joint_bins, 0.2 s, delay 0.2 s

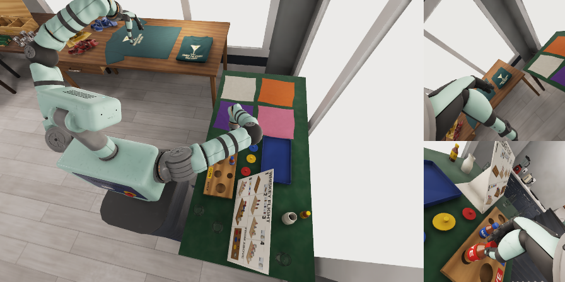R joints 63 64 -91 81 -110 109 -12, 365 -379 126, 0 0 -100, -100 -5 0, 10, tips 12 28 104, 18 49 105, 4 53 105. L joints 128 51 -80 76 130 -107 88, 508 91 660, 0 0 -100, -100 0 0, 81, tips 13 10 103, 18 -89 104, 3 -90 105. Torso joints 358. Base. Camera -173 -442 1129, 46 17 -87, 24 -97 -6

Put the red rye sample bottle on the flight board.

127 126 128 125 128 127 128 0 128 128 128 128 128 128 128 128 128 128 128 128 128 128 128 128 255 128 128 128 128 128 128 128 128 128 128 128 128 128
